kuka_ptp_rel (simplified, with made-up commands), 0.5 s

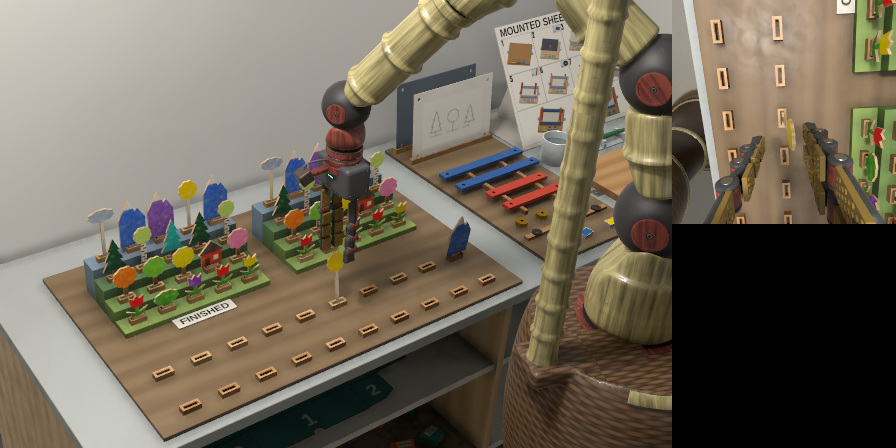R joints -48 10 34 97 0 39 119, 381 387 145, 0 0 -100, 95 32 0, 42. Torso joints 258. Base. Camera -1031 849 1155, 80 -26 -55, -28 -96 4

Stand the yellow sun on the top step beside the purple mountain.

PTP_REL {A1 -0.08, A2 0.02, A3 0.55, A4 0.42, A5 0.45, A6 -1.33, A7 -0.75}
